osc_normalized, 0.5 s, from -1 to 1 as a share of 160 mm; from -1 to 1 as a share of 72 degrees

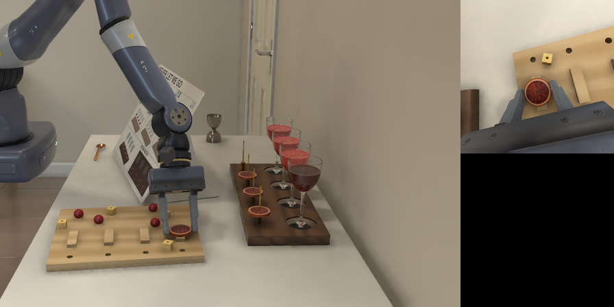R 499 -296 854, 8 -49 -87, -99 -15 -1, 47. Base. Camera 500 -1331 1348, 9 95 -31, 100 -8 3

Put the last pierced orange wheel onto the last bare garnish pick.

[0.007, 0.013, 0.230, 0.000, 0.000, 0.000, 0.30, 0.000, 0.000, 0.000]
